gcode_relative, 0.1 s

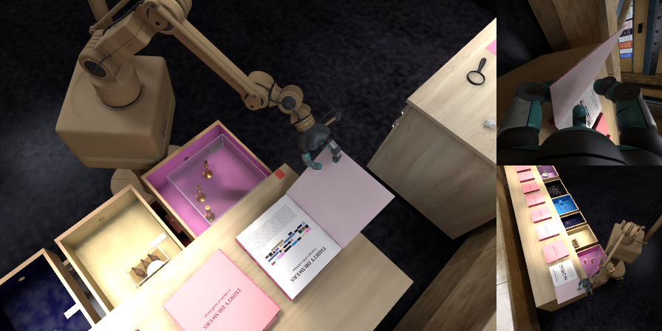R 744 -278 163, 58 -56 -59, -25 -81 52, 46, tips 0 -33 120, 29 17 120, -29 17 119. Camera 500 -816 1151, 0 45 -89, 100 4 2

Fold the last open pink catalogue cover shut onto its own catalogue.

G91 G1 X-7.1 Y-7.4 Z9.0 A2.4 B-2.4 C-2.4 S46.3
